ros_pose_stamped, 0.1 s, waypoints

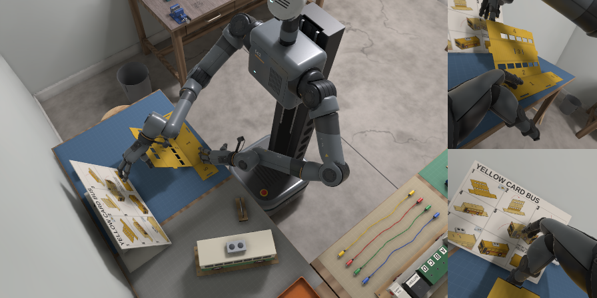R 749 -30 167, 23 19 -95, 97 -1 24, 96, tips 17 -13 122, 29 106 123, 6 107 124, -13 40 66. L 402 -9 38, -23 -75 -62, -95 32 -3, 96, tips 17 13 122, 29 -106 123, 6 -107 125, -18 -107 121. Base. Camera 815 711 1430, -28 -43 -86, -82 57 -2
right_pose: {position: {x: 0.7492, y: -0.0302, z: 0.1668}, orientation: {x: 0.693, y: 0.704, z: 0.153, w: 0.015}}
right_gripper: {position: 0.0960}
right_thumb: {thumb_x: 0.0169, thumb_y: -0.0126, thumb_z: 0.1219}
right_index: {index_x: 0.0291, index_y: 0.1064, index_z: 0.1233}
right_middle: {middle_x: 0.0056, middle_y: 0.1069, middle_z: 0.1245}
right_ring: {ring_x: -0.0131, ring_y: 0.0403, ring_z: 0.0664}
left_pose: {position: {x: 0.4021, y: -0.0085, z: 0.0382}, orientation: {x: 0.520, y: -0.735, z: 0.265, w: 0.345}}
left_gripper: {position: 0.0960}
left_thumb: {thumb_x: 0.0169, thumb_y: 0.0127, thumb_z: 0.1219}
left_index: {index_x: 0.0291, index_y: -0.1060, index_z: 0.1235}
left_middle: {middle_x: 0.0056, middle_y: -0.1069, middle_z: 0.1246}
left_ring: {ring_x: -0.0180, ring_y: -0.1071, ring_z: 0.1208}
base: {forward: 0.0000, left: 0.0000, turn_left: 0.000}

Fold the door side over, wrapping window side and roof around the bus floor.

right_pose: {position: {x: 0.6782, y: -0.0313, z: 0.1917}, orientation: {x: 0.701, y: 0.706, z: 0.094, w: -0.039}}
right_thumb: {thumb_x: 0.0170, thumb_y: -0.0129, thumb_z: 0.1218}
right_index: {index_x: 0.0287, index_y: 0.1059, index_z: 0.1233}
right_middle: {middle_x: 0.0056, middle_y: 0.1070, middle_z: 0.1245}
right_ring: {ring_x: -0.0132, ring_y: 0.0405, ring_z: 0.0664}
left_pose: {position: {x: 0.4022, y: -0.0065, z: 0.0313}, orientation: {x: 0.528, y: -0.730, z: 0.254, w: 0.352}}
left_thumb: {thumb_x: 0.0168, thumb_y: 0.0126, thumb_z: 0.1220}
left_index: {index_x: 0.0291, index_y: -0.1059, index_z: 0.1235}
left_ring: {ring_x: -0.0180, ring_y: -0.1051, ring_z: 0.1218}
base: {forward: 0.0000, left: 0.0000, turn_left: -0.001}
